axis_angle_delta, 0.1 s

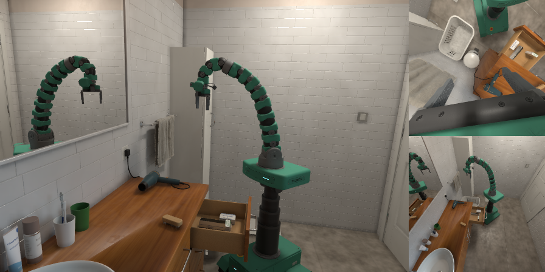R 375 -320 633, 0 0 -100, 0 100 0, 110. Camera 1345 1153 799, -55 -81 -20, -83 55 3

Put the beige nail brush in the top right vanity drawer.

position: 0.0 0.0 0.0
